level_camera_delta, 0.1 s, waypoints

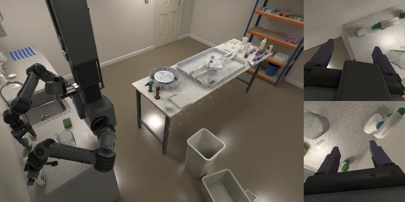R -759 988 677, 10 99 -6, -20 -4 -98, 70. L -639 1003 461, -49 87 5, -13 -13 98, 94. Base. Camera 1324, 2 68 73, 100 -2 0

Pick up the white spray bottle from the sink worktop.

R499506473498526496500 L504508525498516516500
